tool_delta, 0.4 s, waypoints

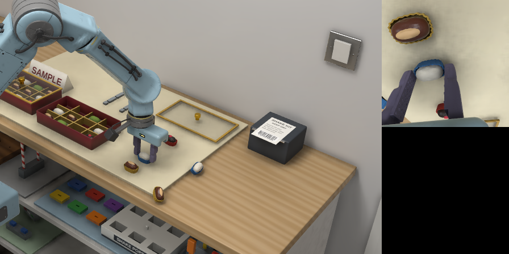R -64 937 1345, 0 100 0, -82 0 57, 41. Camera 1850, 4 54 84, 100 -8 0

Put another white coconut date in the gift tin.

R500499490500500500499
